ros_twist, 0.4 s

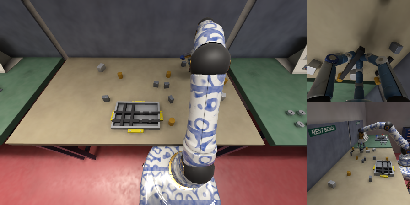R 601 -102 946, 10 -9 -99, 96 -26 12, 8, tips 0 -18 146, 6 6 143, -7 6 143. Base. Head 0 55. Camera 12 151 1417, 57 0 -82, 0 -100 0

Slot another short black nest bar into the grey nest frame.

twist: {linear: {x: -0.166, y: 0.210, z: 0.008}, angular: {x: 0.01, y: 0.08, z: -0.69}}
gripper: {position: 0.000}
thumb: {thumb_x: 0.000, thumb_y: 0.000, thumb_z: 0.000}
index: {index_x: 0.000, index_y: 0.000, index_z: 0.000}
middle: {middle_x: -0.003, middle_y: 0.000, middle_z: 0.003}
cmd_vel: {linear: {x: 0.000, y: 0.000}, angular: {z: 0.000}}
head: {pan: 0.00, tilt: 0.00}
